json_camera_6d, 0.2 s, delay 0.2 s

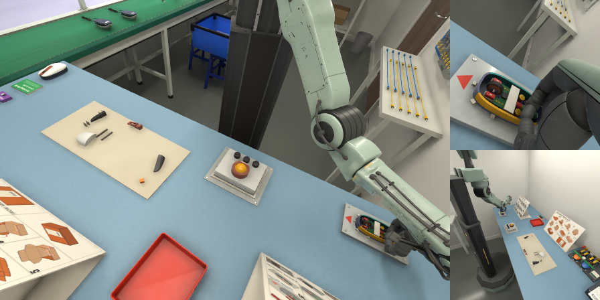R 476 270 616, -8 65 75, 59 -58 56, 0, tips 22 48 129, 25 63 130, 8 53 78, -13 51 70. Base. Camera 621, 11 -64 -76
{"arm": {"position": [0.476, 0.270, 0.616], "rotation": [-0.807, -0.486, 0.336, 0.586, -0.582, 0.564], "gripper": 0.000, "thumb": [0.022, 0.048, 0.129], "index": [0.025, 0.063, 0.130], "middle": [0.008, 0.053, 0.078], "ring": [-0.013, 0.051, 0.070]}, "base": [0.000, 0.000, 0.000]}

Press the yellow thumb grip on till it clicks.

{"arm": {"position": [0.474, 0.282, 0.630], "rotation": [-0.804, -0.487, 0.340, 0.589, -0.580, 0.563], "gripper": 0.000, "thumb": [0.023, 0.049, 0.128], "index": [0.025, 0.062, 0.130], "middle": [0.008, 0.053, 0.082], "ring": [-0.013, 0.049, 0.072]}, "base": [0.000, 0.000, 0.000]}
